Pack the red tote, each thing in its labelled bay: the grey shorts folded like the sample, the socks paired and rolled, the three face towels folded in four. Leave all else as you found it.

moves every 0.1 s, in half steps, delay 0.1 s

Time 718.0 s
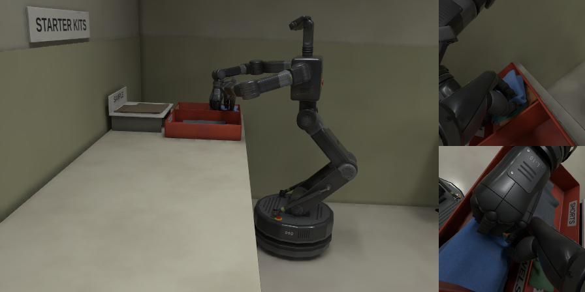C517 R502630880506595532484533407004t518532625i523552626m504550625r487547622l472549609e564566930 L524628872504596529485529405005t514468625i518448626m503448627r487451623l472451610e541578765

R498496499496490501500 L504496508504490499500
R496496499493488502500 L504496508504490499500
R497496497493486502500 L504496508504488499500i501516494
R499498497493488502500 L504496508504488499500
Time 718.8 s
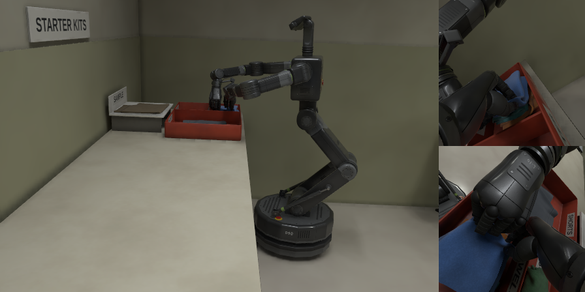C517 R501630878501597526497526403003t519533625i523552626m504550626r487547622l472549609e564568928 L523628876501594535498535406005t512468625i517449625m503448626r487452622l472451610e542578763

R499498496496488501500 L503498511502488501500e492480506
R499498496496488501500i500484494 L503498511502486501500e494484504
R501498496496488501500t500525491 L503498511500486500500e496490507
R501498496496490499500 L503498511500488500500e494488506
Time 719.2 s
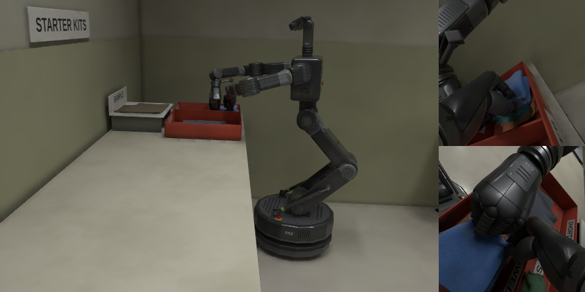C517 R500630877499597523505523403003t519533625i522552626m504550626r487547622l472549609e564569926 L523628877498594535505535407005t512468625i517449626m503448627r487453622l472451610e541575764

R503498497496492499500t498526491m501492497 L501498509502492501500
R503498499498494499500m501492496 L502498507502494501500
R503498499497494501500t498527490i496485494 L503498505
Rm500492496 L503498505500496500500
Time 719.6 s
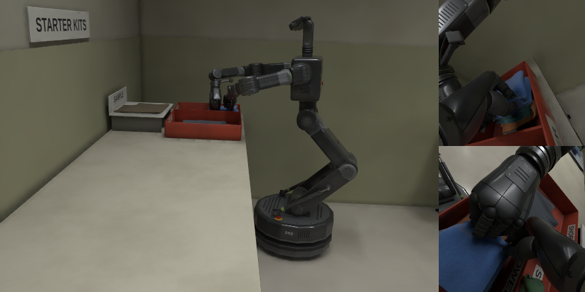C517 R500630876498598521510521403002t520533625i524551626m505549626r487547622l472549609e563569924 L523628879496593536510536407005t512468625i517449626m503448627r487454621l472451610e540574765

hold
hold
hold
R503494505 L503494503498500499500
R502488507498500499500 L504490508496500501500
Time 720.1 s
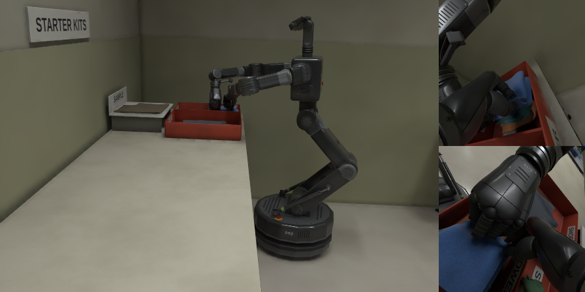C517 R500630876497598520512520403002t520533625i525551626m504549626r487547622l472549609e563570924 L523628879496593536511536407005t512468625i517449626m503448627r487454621l472451610e540574765

R503482511496500499500 L504484514492500499500
R503480516496500501500 L503482516490500499500
R504478520494500500500 L502480520488500498500
R503474522494500500500 L503476522485500499500
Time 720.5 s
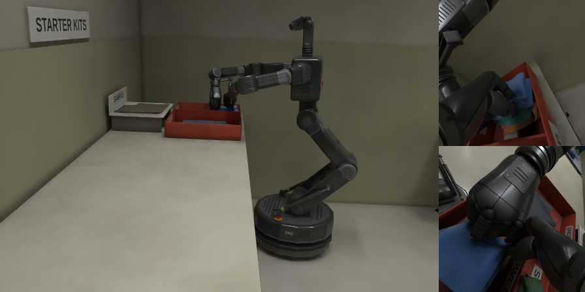C517 R500627878498598519511519402002t520533625i525551626m504549626r487547622l472549609e563569926 L523626881496595532511532406005t512469625i517449625m503448626r487453621l472451610e539572768

R505470525492500499500 L504472527484500499500
R504466527490500499500 L505468531484500499500m501509496
R503464535490502499500e506484527 L505466535484502499500
R503462537490502499500 L505462537484502499500
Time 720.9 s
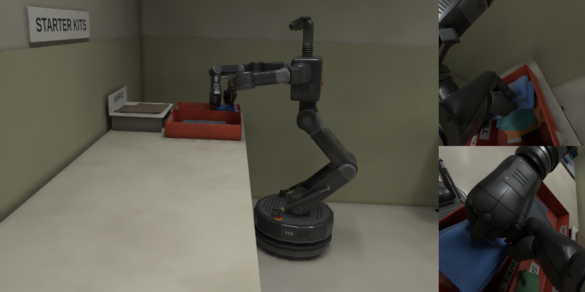C517 R500622882498599514511514402002t520533625i525551626m504549626r487547622l472549609e565568931 L523622885498597522511522403005t512469625i517450625m503449626r487454621l472451610e535568774

R503460541492502499500 L502462539485502499500
R503462541490502499500 L504460539485504499500
R503460543490504499500 L504460539485504499500
R503460543490504499500 L504458539487504500500e492464558
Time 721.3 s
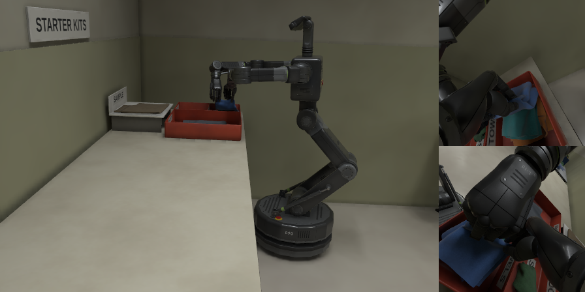C517 R500616889499600508510508401002t520533625i525551626m504549626r487547622l472549609e566565937 L523615892499599513510513401005t512470626i517450625m503449626r487454621l472451610e532562785

R503458541494504500500 L505458537490502499500e495464555
R504458539496504499500 L503456535492502499500m501508496
R503456535496504499500 L504456533492504499500
R503456535496504499500 L503456530492504499500
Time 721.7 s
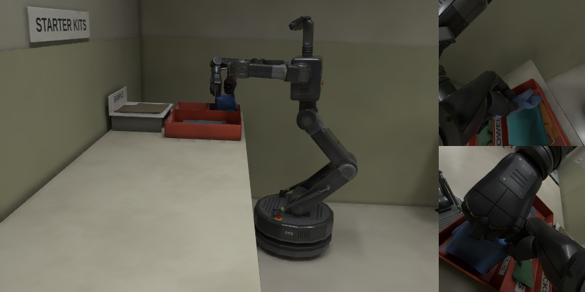C517 R501608896499600503508503400002t520533625i525551626m504549626r487547622l472549609e568562942 L524607899500600505508505400005t512470626i517450625m504450626r487454621l472451610e531555794

R503456535496504501500 L502456532494504500500
R503456535 L504456533496502501500
R503456535498502499500 L504456533497502501500
R502454532500502500500 L503456530
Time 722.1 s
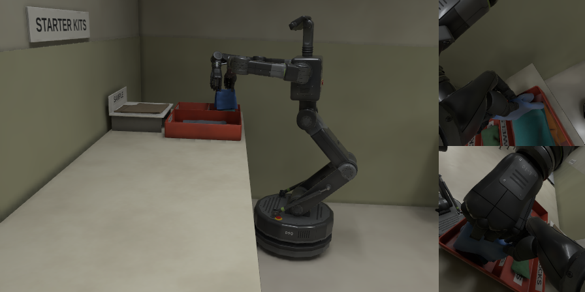C517 R501600903500600500505500400002t520533625i525551626m504549626r487547622l472549609e570559945 L524599905500600501505501400005t513470626i517450625m504450626r488454621l472451610e531551803

R503454535500502500500 L503458530500502500500
R503458535500502500500 L503460535
R503466541500502500500 L504470539500502500500
R504474546500502500500 L504478546500502500500i502514494e509490549
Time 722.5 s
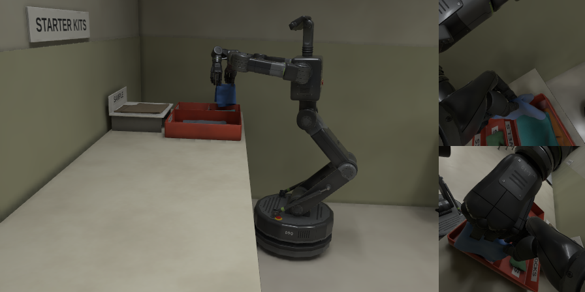C517 R501592910500600500504500400002t520533625i525551626m504549626r487547622l472549609e571556947 L524592911500600500504500400005t513470626i517450625m504450626r488454621l472451610e532548810

R505482550500502500500e504484506 L505484548e509490556
R504488552500502500500 L505488550500502500500e513494557
R504488552 L503490549
R505494550500502500500 L503496547
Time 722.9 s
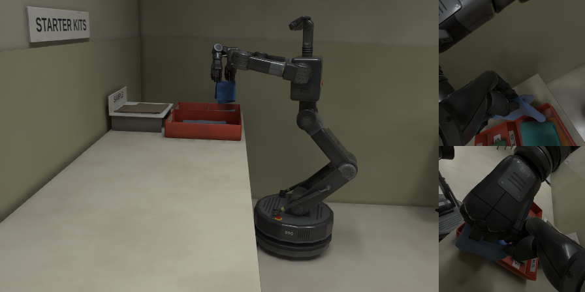C517 R501589920500600500502500400002t520533625i525551626m504549626r487547622l472549609e572553949 L524588920500600500502500400005t514470626i521450626m504450626r488454621l472451610e534546819

R502496545 L505498544
R503500541 L504500539
R503502535 L504502533
R505502531 L503504528
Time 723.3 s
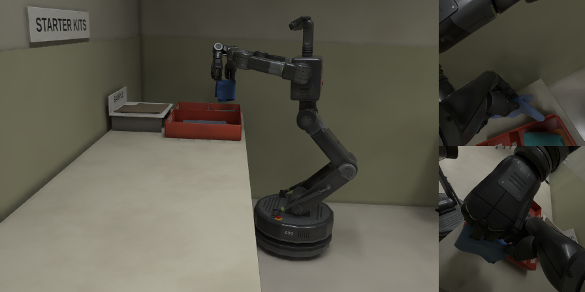C517 R501588929500600499501499400002t520533625i525551626m504549626r487547622l472549609e572552949 L524588930500600500502500400005t514470626i521450626m504450626r488454621l472451610e537547829

R502502526 L503504524
R504502520 L504504520
R501502515 L503502516
R503502511 L503502509
